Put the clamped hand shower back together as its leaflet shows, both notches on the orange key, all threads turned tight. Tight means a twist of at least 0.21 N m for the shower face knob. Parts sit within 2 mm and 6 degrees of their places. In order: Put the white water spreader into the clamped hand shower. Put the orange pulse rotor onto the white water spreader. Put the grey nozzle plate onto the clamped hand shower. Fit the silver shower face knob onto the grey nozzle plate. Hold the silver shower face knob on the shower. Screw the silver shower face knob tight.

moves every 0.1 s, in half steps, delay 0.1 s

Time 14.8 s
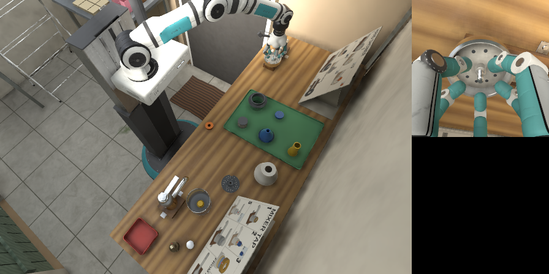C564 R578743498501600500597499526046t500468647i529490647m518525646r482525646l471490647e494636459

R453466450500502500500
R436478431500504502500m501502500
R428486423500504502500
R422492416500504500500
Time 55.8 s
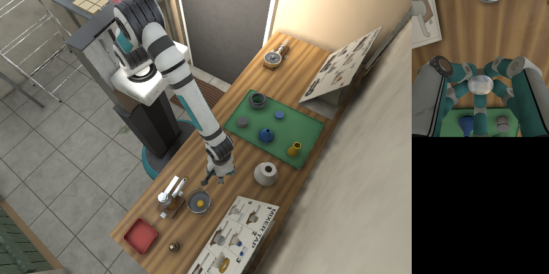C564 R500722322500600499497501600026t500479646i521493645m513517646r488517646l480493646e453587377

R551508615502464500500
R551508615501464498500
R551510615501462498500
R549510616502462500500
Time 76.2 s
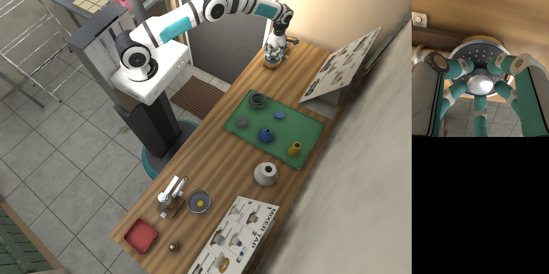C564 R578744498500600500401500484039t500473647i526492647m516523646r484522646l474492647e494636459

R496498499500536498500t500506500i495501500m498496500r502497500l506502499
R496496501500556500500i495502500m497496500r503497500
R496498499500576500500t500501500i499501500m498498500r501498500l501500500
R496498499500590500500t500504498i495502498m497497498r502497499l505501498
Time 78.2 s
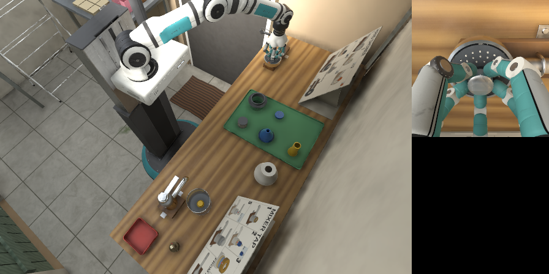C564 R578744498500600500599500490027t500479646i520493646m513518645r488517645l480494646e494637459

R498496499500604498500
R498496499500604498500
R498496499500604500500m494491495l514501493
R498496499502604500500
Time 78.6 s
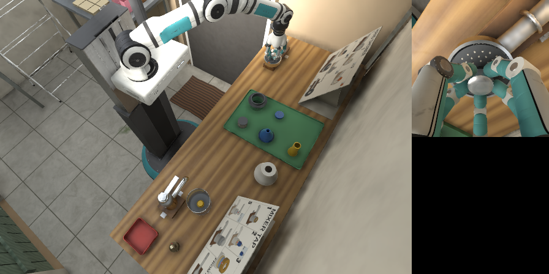C564 R578744498500600499564500423027t500479646i520493646m513517645r488517645l480494646e494637459

R498496499501604498500
R498496499500604498500
R498496499500604500500
R498496499500604500500
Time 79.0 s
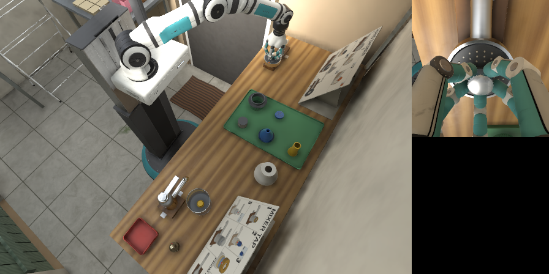C564 R578744498500600500492500400027t500479646i520493646m513517645r487517645l480494646e494637459

R498496499500604500500
R498496499500604498500
R498496499500574498500
R498496499500532500500r506492495l515500493
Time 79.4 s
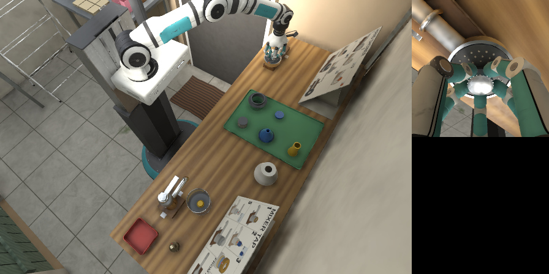C564 R578744498500600500426500433027t500479646i520493646m513517645r487517645l480494646e494637459

hold
hold
R498496499500496498500t500506497i492503496m496494497r504495497l510500495
R498496499500492498500t500501499i498501499m499498499r501499499l502500499
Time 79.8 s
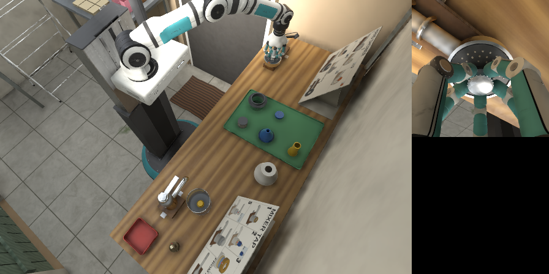C564 R578744498500600500421500438027t500479646i520493646m513518646r487517645l480493646e495637459

R498496499500490500500t500499500i501500500m501500500r500501500l499500500
R496496499500488500500m501500500
R496498499500478500500t500499500i501499500m501500500r500501500
R496498499500464500500i501499500m501501500l500500499
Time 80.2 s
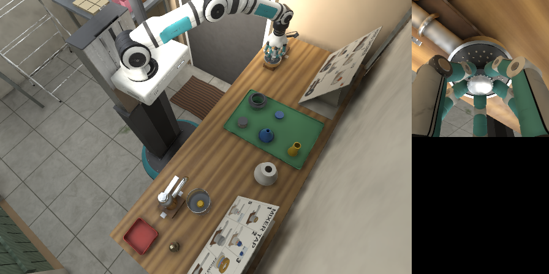C564 R578744498500600500427500432030t500477646i521493646m514519646r486518646l478493647e494637459

R496498499500440500500t500496500i503498500m502503500r498503500l497499500
R496496499500418500500i503499500l496499500
R498496499500404500500m501501500l497499500
R498498499500398500500i502500500m501501500l498499500
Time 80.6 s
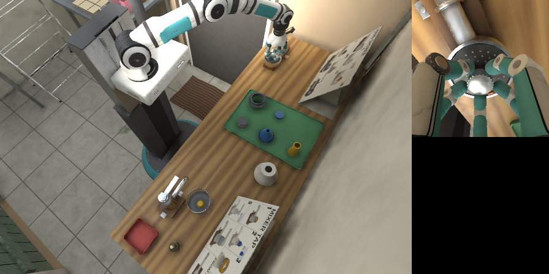C564 R578744498500600500468500405036t500474646i524492646m515521646r484521646l475492646e494637459

R496498499500398500500t500499500i502500500
R496496499500398500500m501501500r500501500
R496496499500396500500t500499500l499500500
R498498499500396500500
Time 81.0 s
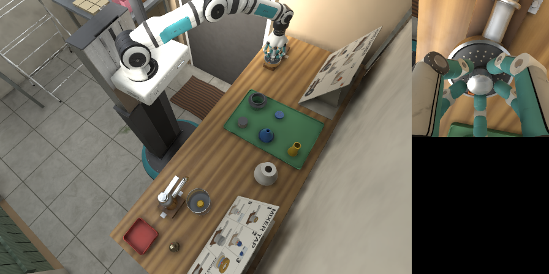C564 R578744498500600500543500410038t500473646i526492646m516522646r484522646l474492646e494637459

R498498499500398500500
R496498499500398500500
R496496499500396500500
R496496499500396500500
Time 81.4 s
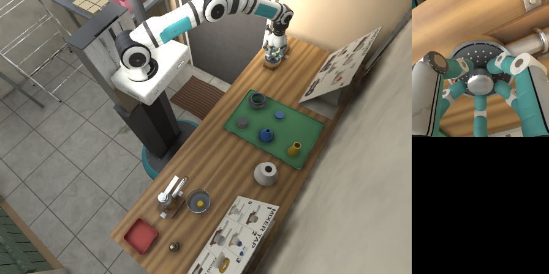C564 R578744498500600500594500465039t500472646i526492646m517522646r484522646l473492646e494637459

R498496499500398500500
R498498499500398500500
R496498499500398500500
R496498499500396500500
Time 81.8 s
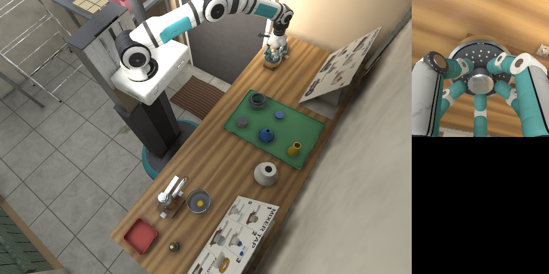C564 R578744498500600500592500540039t500472646i526492646m517522646r484522646l473492646e494637459

R498496500500396500500
R498498499500398500500
R496498499500398500500
R496496499500398500500
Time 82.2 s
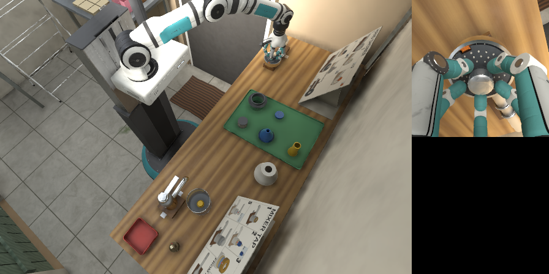C564 R578744498500600500538500592039t500472646i526492646m517522646r484522646l473492646e494637459

R496496499500396500500
R498496499500396500500
R498498499500398500500
R496498499500398500500
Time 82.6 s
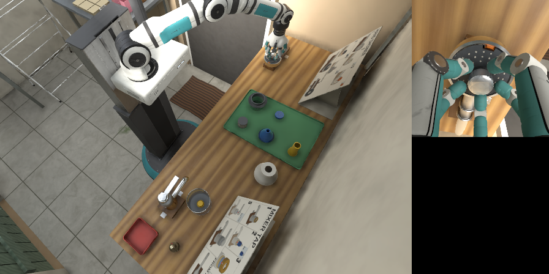C564 R579744498500600500463500593039t500472646i526492646m517522646r484522646l473492646e494637459

R496498499500398500500
R496496501500396500500
R498496499500396500500
R498496499500398500500
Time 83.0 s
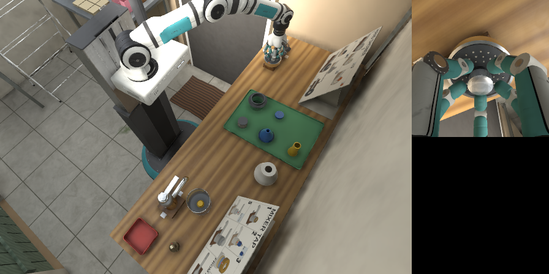C564 R578744498500600500409500541039t500472646i526492646m517522646r484522646l473492646e494637459

R496498499502400500500
R496498499502428500500
R498496499500468498500
hold
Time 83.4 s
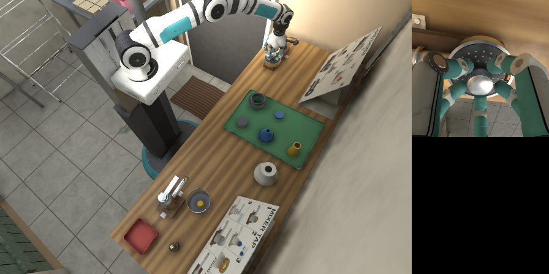C564 R578744498500600500402500482039t500472646i526492646m517522646r484522646l473492646e494637459

hold
R496498499500506500500
R496498499500514500500t500504500i497501500m498498500r501498500l504501500
R496498499500524500500i496501500m497497500r502497500
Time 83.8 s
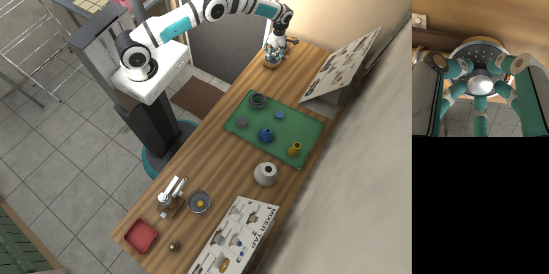C564 R578744498500600500401500484039t500472646i526492646m516522646r484522646l474492646e494637459

R498498499500536500500t500504500l505501500
R498498499500556500500t500504500i496501500m498497500r502497500l505501500
R496496499500576500500t500504500i496501500m498497500r502497500l504501500
R496496499500590500500m498497500r502497500l503501500
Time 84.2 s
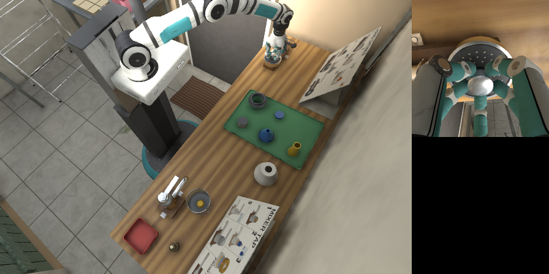C564 R579744498500600500402500518031t500478647i522493646m514519646r486519646l478493647e495637459

R496496499500598498500t500503498i497501498m497497498r502497498l505501497
R496498499500604498500t500506496i492503495m494493495r505493495l510502494
R498498499500604500500t500509495i489504493m492490493r507490493l514503492
R498496499502604500500m492491494r506491495
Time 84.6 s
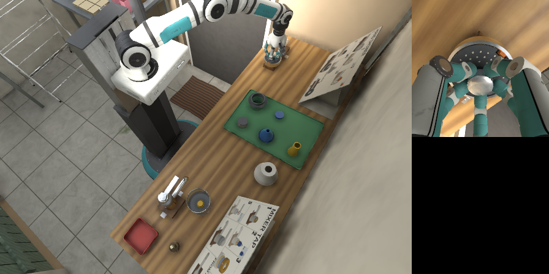C564 R578744498500600499439501580027t500479646i520493646m513517646r487518645l479494646e494637459

R498496499502604500500
R498496499500604500500i490504495
R498494499500604500500r506491495l513502494
R498496499500604498500m491492494
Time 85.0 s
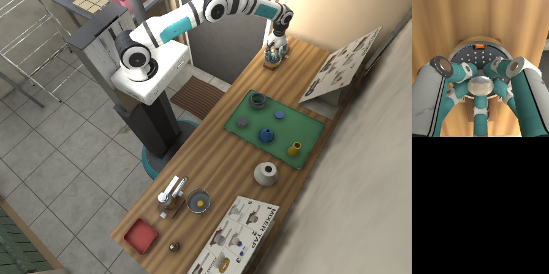C564 R578744498500600500512500599027t500479646i520493645m513517646r487518645l480494646e495637459

R498496499500604498500
R498494499500604500500
R498496499500604500500
R498496499500604500500
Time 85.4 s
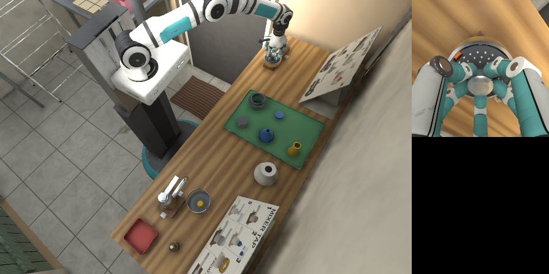C564 R578744498500600500578500562027t500479646i520493645m513517646r487517645l480494646e494637459

R498496499500604500500
R498496499500604500500
R498496499500604498500
R498496499500604498500
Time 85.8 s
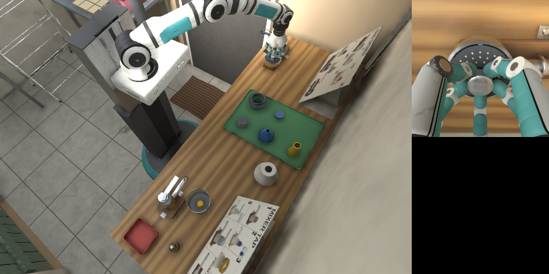C564 R578744498500600500600500490027t500479646i520493645m513517645r487517645l480494646e495637459

R498496499500604500500
R498496499502604500500l514501493
R498496499500604498500
R498496499500604498500
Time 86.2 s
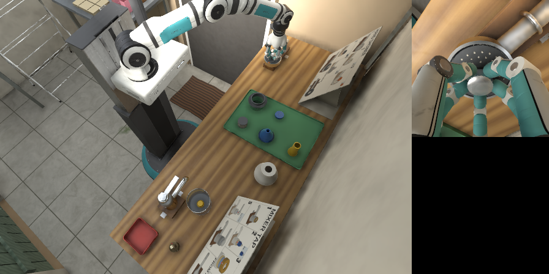C564 R578744498500600500564500423027t500479646i520493645m513517645r487517645l480493646e495637459

R498496499500604500500
R498496499500604500500
R496496499500604498500
R496496499500604498500
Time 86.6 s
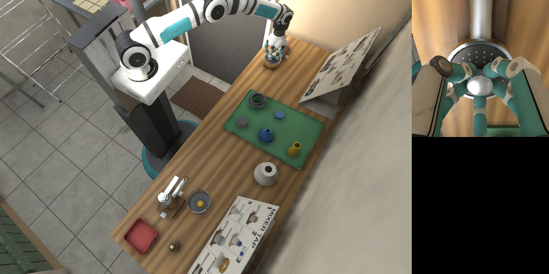C564 R579745498500600500492500400027t500479646i519493645m513517645r487517645l480493646e495638459

R496496499500604500500
R498496499500602500500
R498496499500574500500
R496496499500532498500
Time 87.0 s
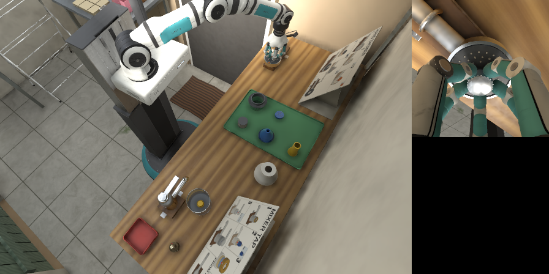C564 R579745498500600500427500432027t500479646i520493645m513517645r487517645l480493646e495637459

Rt500506497i493502497m493495496r505495497l511501495
R496496499500500500500i495502498m494496497l510501496
hold
Rt500505498r504496498l509501496
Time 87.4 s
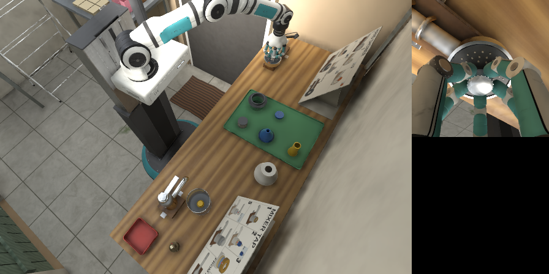C564 R578745498500600500422500438027t500479646i520493646m513518646r487517646l480493646e494637459

R498496499500498500500t500502499i497501499m498498499r502498499l504500498
R498496499500494500500t500499500i500500499m500500499r500500499l500500499
R496496499500492500500i501500500m500501500r500500499l499500500
R496496499500490500500t500499500m500501500r500501500
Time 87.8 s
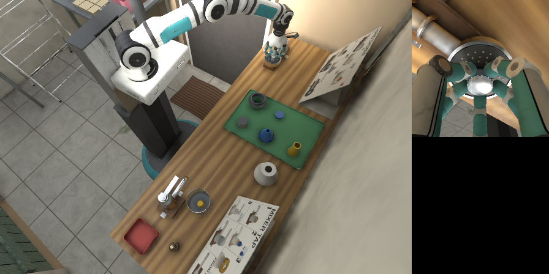C564 R579744498500600500424500435030t500477646i521493646m513518646r486518646l478493646e495637459

R496496499500480500500i501499500m501501500r500501500l499500500
R496496499500470500500t500498500i502499500m501501500r499502500l498499500
R496498499500448500500t500497500i503498500m502502500r498503500l497499500
R498498499500424500500i502499500r499502500
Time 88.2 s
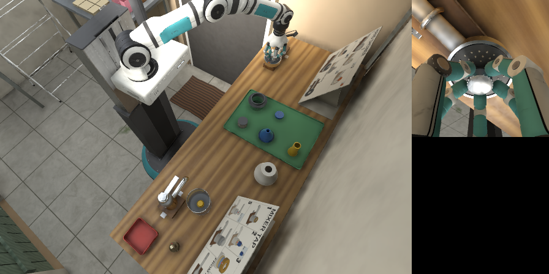C564 R578744498500600500437500423033t500476646i523493646m514520646r485519646l477492646e494637459

R498498499500406500500t500498500i502499500l497499500
R498496499500398500500i502500501m501501501r500501501
R496496499500394500500t500499500m501501501r499501501
R496496499502392500500t500499500i502500501l499500500
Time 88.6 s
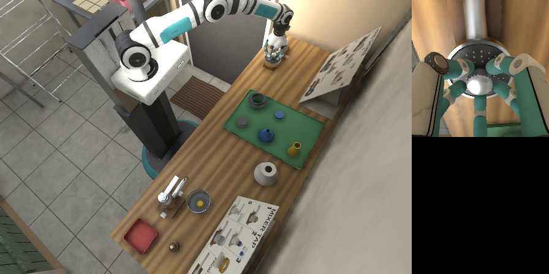C564 R579744498500600499502499400037t500473646i525492646m515521646r484522646l474491647e495637459

R496496499502392500500i501500500m501501500
R498496499500394500500r500501500
R498498499500394500500
R496498499500392500500
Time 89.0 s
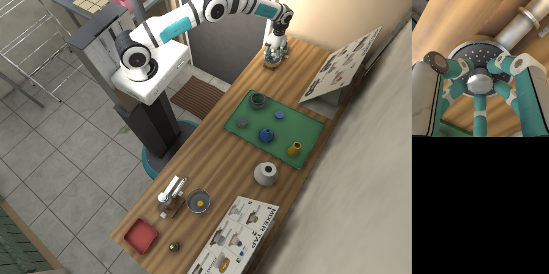C564 R578744498500600500573500432039t500472646i526492647m516522647r484522647l473491647e494637459

R496498499500392500500
R498498499500392500500
R498498499500394500500
R498496499500394500500
